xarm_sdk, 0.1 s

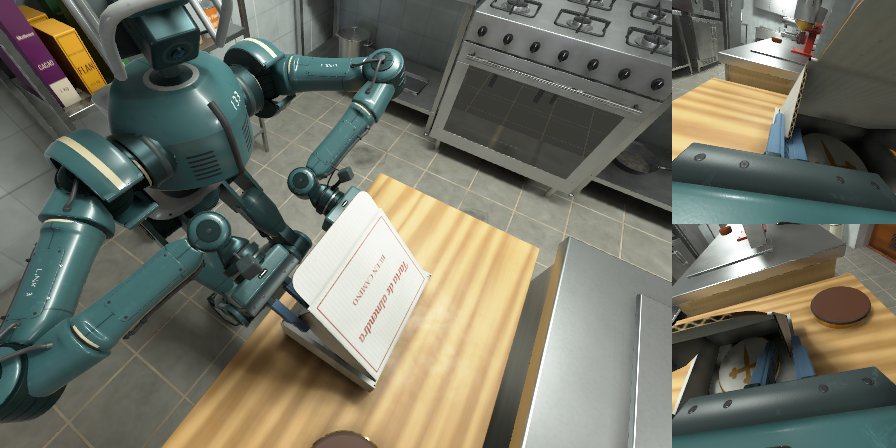R 480 -195 948, 87 0 -49, -2 -100 -3, 22. L 512 36 921, 98 0 -19, 0 -100 1, 2. Base. Camera 589 -324 1458, -27 51 -82, 85 53 5
right.set_servo_cartesian([480.1, -194.9, 948.0, -177.0, -60.7, -3.6])
right.set_gripper_position(170)
left.set_servo_cartesian([511.8, 35.5, 921.2, 178.4, -79.1, 1.4])
left.set_gripper_position(18)
base.move(0.0, 0.0, 0.0)

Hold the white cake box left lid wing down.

right.set_servo_cartesian([477.2, -196.0, 949.5, -177.4, -60.1, -3.3])
left.set_servo_cartesian([513.1, 34.5, 920.6, 179.9, -78.7, -0.2])
left.set_gripper_position(24)
base.move(-0.1, 0.1, 0.0)
